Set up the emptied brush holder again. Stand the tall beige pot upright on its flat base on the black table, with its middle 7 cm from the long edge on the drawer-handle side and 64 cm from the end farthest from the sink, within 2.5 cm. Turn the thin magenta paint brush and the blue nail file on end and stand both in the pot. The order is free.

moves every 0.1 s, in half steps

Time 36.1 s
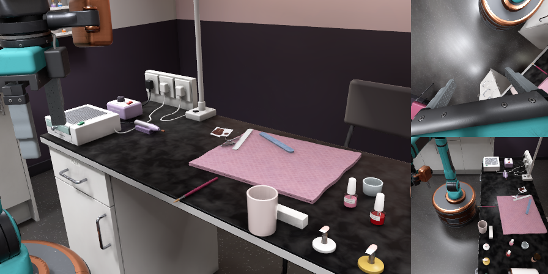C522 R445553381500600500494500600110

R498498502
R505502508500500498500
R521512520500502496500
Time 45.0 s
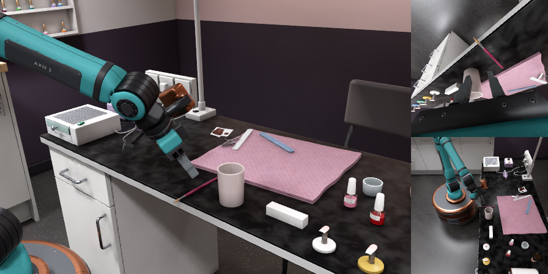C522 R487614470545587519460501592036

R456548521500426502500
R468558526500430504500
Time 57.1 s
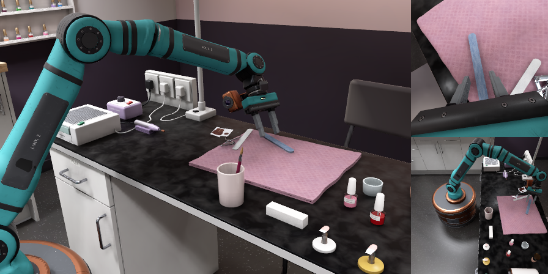C522 R547627556524584451410500456043

hold
hold
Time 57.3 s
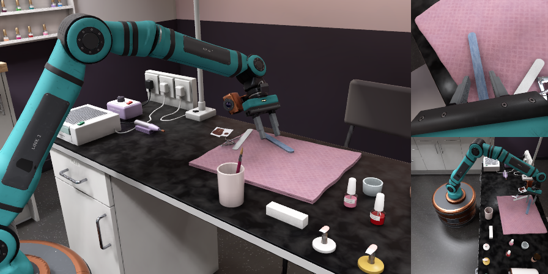C522 R547629556524584450410500456043

hold
R500498498502500500460
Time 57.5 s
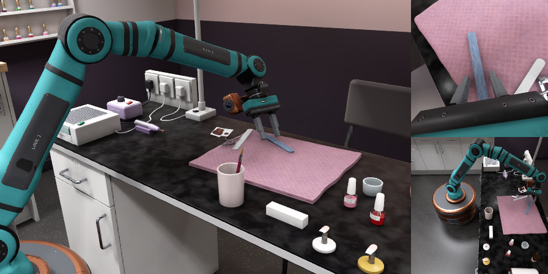C522 R547629556524584450410500456043

R500498498502500500460
R500498498500500500469
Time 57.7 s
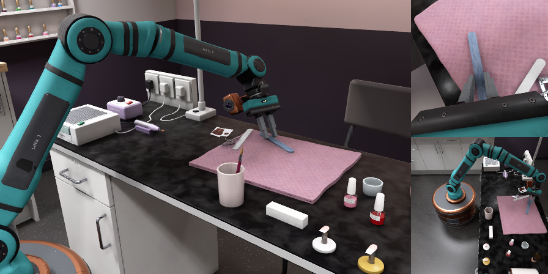C522 R547629556524584451410500456019

R498496498
hold
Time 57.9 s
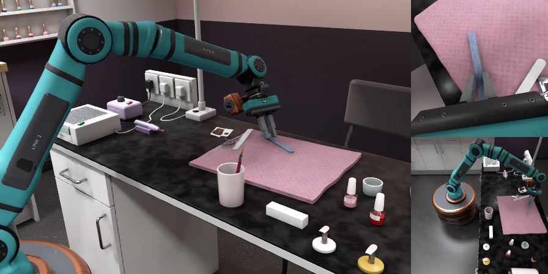C522 R547629556524584451410500456017

R498490498
R498482498
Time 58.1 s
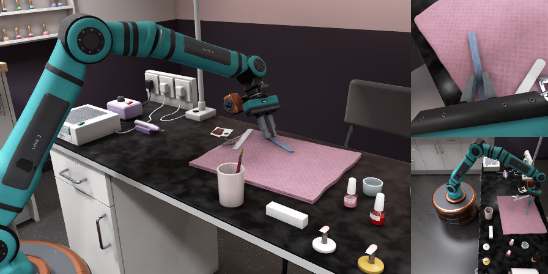C522 R547629556524584451410500456016

R498466498
R498454500
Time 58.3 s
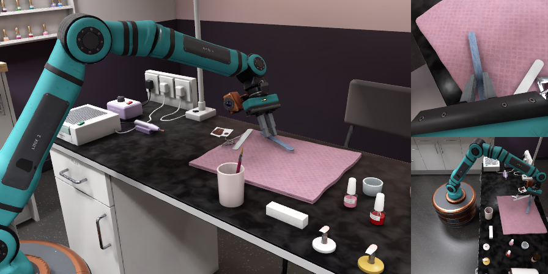C522 R547627556524584451410500456016

R498450500
R498454498
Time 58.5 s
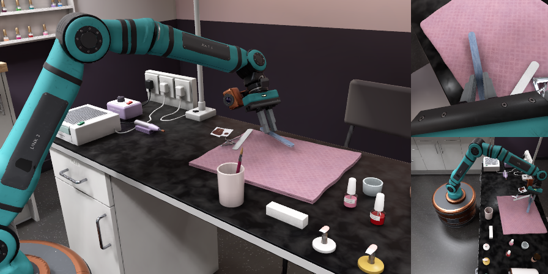C522 R547624556524584451410500456016

R498468498
R498480498
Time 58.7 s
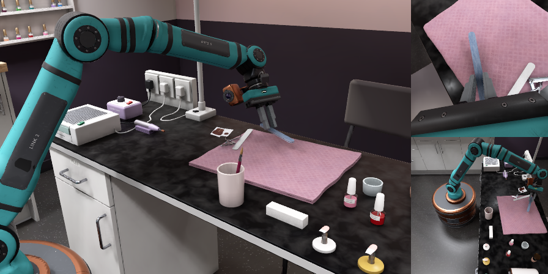C522 R547620556524584451410500456016

hold
hold
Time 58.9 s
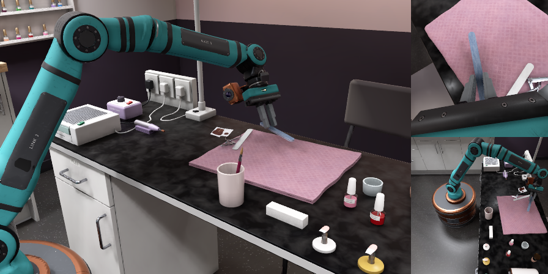C522 R547620556524584451410500456016

hold
R493486483506504498500
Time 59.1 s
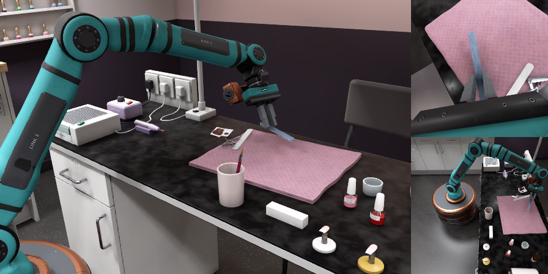C522 R547620556524584451410500456016

R485474465514510497500
R475456438529522494500
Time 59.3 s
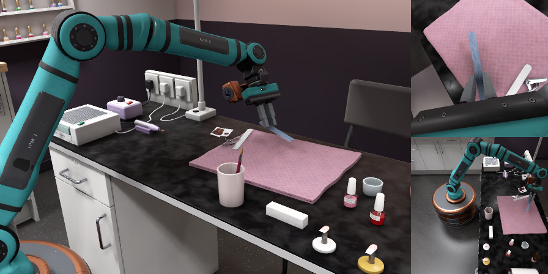C522 R546618553523585453409502459016

R466444419541530491500
R463438409551540490500
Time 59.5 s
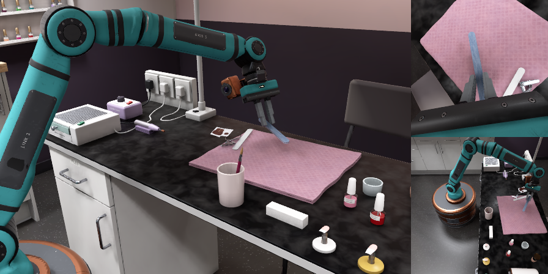C522 R543614547521590461406509468016

R463436411557544488500
R464440415559546488500
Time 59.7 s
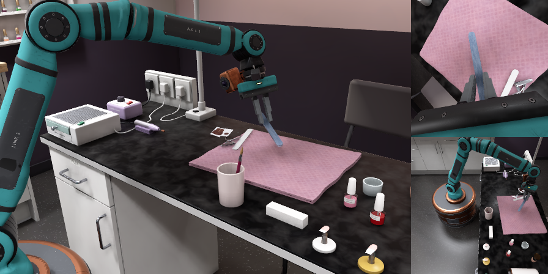C522 R540609539520594473403516482016

R464442419559546488500
R466444421559546488500
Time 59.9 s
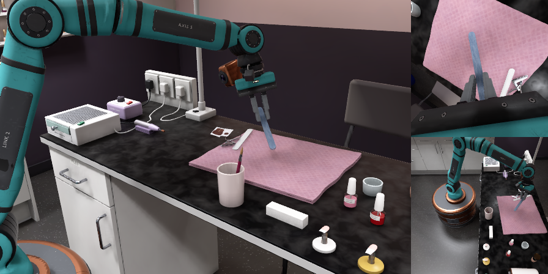C522 R538605535520596483402519493016

R466446423561548489500
R468448423561548489500
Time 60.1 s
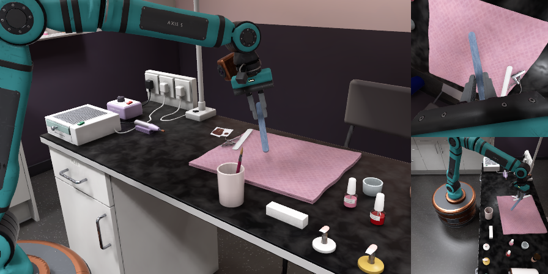C522 R536601529522598496403522510016

R468448425561548489500
R468448423559546488500
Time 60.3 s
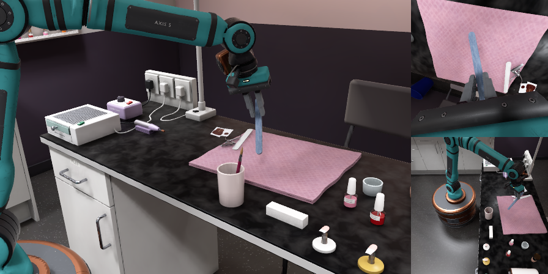C522 R533597521526596513407521530016

R466448421559546488500
R464448417559548488500
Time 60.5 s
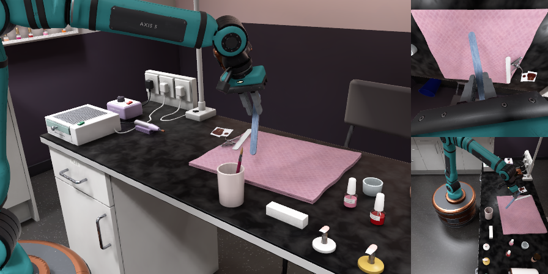C522 R530593515531592525413518545016

R463446413559548488500
R459444403557546488500
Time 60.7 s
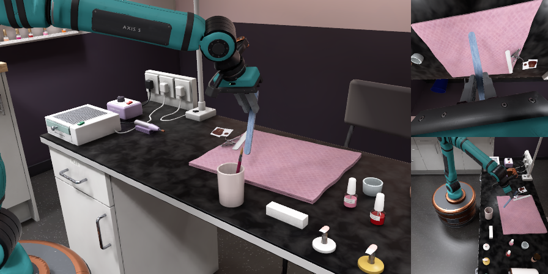C522 R527588508538586535420511559016

R454442392553544488500
R451444382539532491500
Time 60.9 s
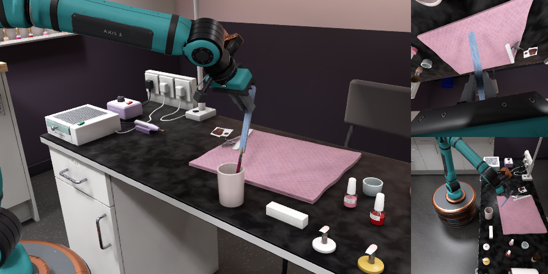C522 R525585502543580541426506567016

R449448376525520494500
R450460374
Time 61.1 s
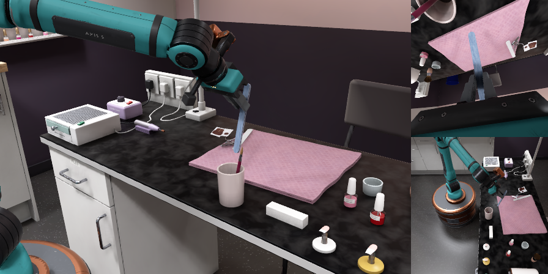C522 R520580489549575545432500573016

R451472376
R458488396500502500500
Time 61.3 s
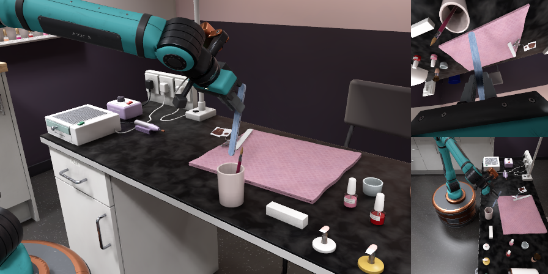C522 R517578482549574546432500574016

R466498421
R480504452
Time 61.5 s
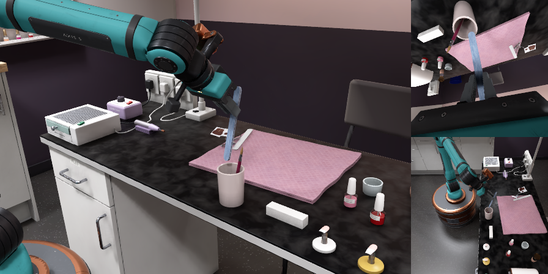C522 R514578473550574546433500574016

hold
hold
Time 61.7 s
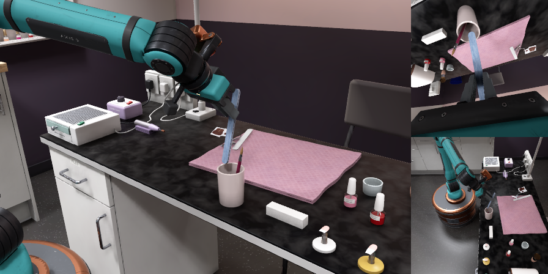C522 R513578472550574545433500574016

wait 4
R498498502
R498498504
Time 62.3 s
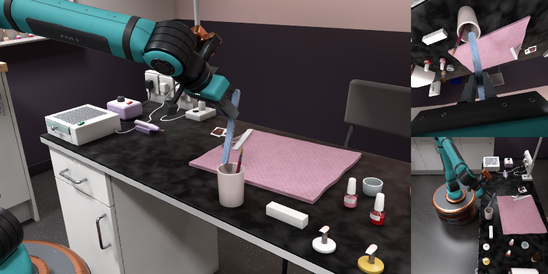C522 R513578471550574545433500574016

hold
R498498502
